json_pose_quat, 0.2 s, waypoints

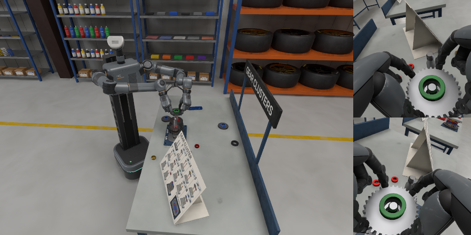R 607 127 1066, 15 31 -94, 83 -56 -5, 42, tips 11 6 123, 27 86 125, 6 45 63, -14 43 56. L 636 192 1066, -16 -34 -93, -96 29 6, 41, tips 12 -8 124, 27 -88 125, 6 -44 64, -14 -42 56. Base. Camera 1616 -557 1881, -66 48 -58, 59 81 0
{"right": {"position": [0.607, 0.127, 1.066], "rotation": [0.105, -0.871, -0.457, -0.144], "gripper": 0.042, "thumb": [0.011, 0.006, 0.123], "index": [0.027, 0.086, 0.125], "middle": [0.006, 0.045, 0.063], "ring": [-0.014, 0.043, 0.056]}, "left": {"position": [0.636, 0.192, 1.066], "rotation": [0.168, 0.590, -0.784, 0.088], "gripper": 0.041, "thumb": [0.012, -0.008, 0.124], "index": [0.027, -0.088, 0.125], "middle": [0.006, -0.044, 0.064], "ring": [-0.014, -0.042, 0.056]}, "base": [0.000, 0.000, 0.000]}

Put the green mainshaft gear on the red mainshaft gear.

{"right": {"position": [0.608, 0.132, 1.057], "rotation": [0.109, -0.867, -0.463, -0.149], "gripper": 0.027, "thumb": [0.018, 0.026, 0.122], "index": [0.026, 0.067, 0.123], "ring": [-0.013, 0.043, 0.056]}, "left": {"position": [0.632, 0.184, 1.055], "rotation": [0.171, 0.581, -0.790, 0.089], "gripper": 0.027, "thumb": [0.017, -0.023, 0.123], "index": [0.026, -0.070, 0.124], "ring": [-0.013, -0.042, 0.057]}}
